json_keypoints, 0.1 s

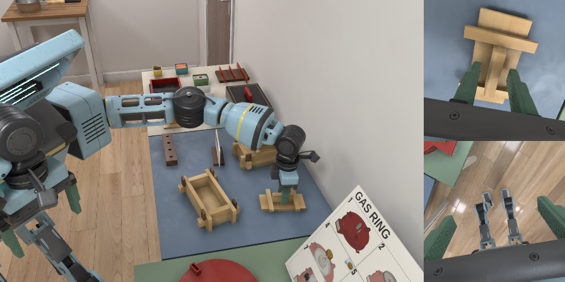R 426 -68 350, 0 0 -100, 0 -100 0, 110. L 618 547 40, 0 1 -100, 59 -80 0, 36. Base. Camera 930 -270 878, -46 65 -60, 82 58 0
{"right": {"points": [426.2, -67.7, 469.7, 426.2, -2.7, 349.7, 426.2, -132.7, 349.7]}, "left": {"points": [617.8, 546.3, 160.1, 634.9, 524.8, 40.0, 601.8, 569.6, 40.2]}, "base": [0.0, 0.0, 0.000]}

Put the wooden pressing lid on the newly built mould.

{"right": {"points": [426.1, -68.1, 469.9, 426.1, -3.1, 349.9, 426.2, -133.1, 349.9]}, "left": {"points": [617.7, 546.4, 152.7, 634.9, 525.0, 32.6, 601.7, 569.8, 32.8]}, "base": [-0.1, 0.1, 0.000]}
